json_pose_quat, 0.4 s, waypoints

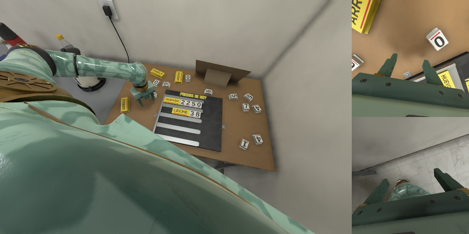R 55 -313 562, -3 -39 -92, -96 -23 13, 110. L 343 381 848, -1 -1 -100, 91 -42 0, 63. Base. Head 32 63. Camera 100 34 1415, 39 24 -89, 53 -85 0
{"right": {"position": [0.055, -0.313, 0.562], "rotation": [0.169, 0.778, -0.595, 0.108], "gripper": 0.110}, "left": {"position": [0.343, 0.381, 0.848], "rotation": [0.002, 0.841, 0.540, -0.006], "gripper": 0.063}, "base": [0.000, 0.000, 0.000], "head": [0.557, 1.099]}

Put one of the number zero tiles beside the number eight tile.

{"left": {"position": [0.421, 0.407, 0.838], "rotation": [0.001, 0.959, 0.283, -0.003]}}
